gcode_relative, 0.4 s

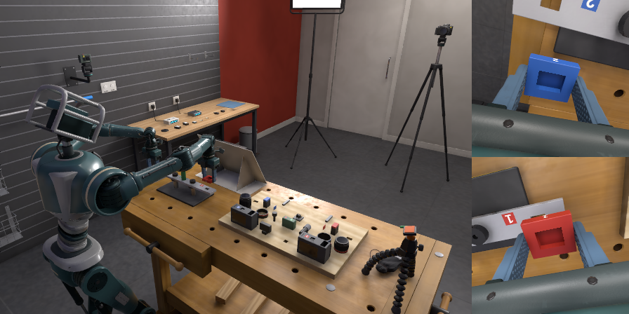R 627 -177 156, 0 0 -100, 1 -100 0, 55. L 546 174 142, 0 0 -100, 1 -100 0, 55. Base. Camera -523 -1264 969, 72 57 -40, 62 -79 -1

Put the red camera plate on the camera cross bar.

T1 G91 G1 X0.0 Y0.0 Z0.0 A0.0 B0.0 C0.0 S45.4
T2 G91 G1 X0.0 Y0.0 Z0.0 A0.0 B0.0 C0.0 S45.6
M100 (base) 1.3 27.1 -0.5
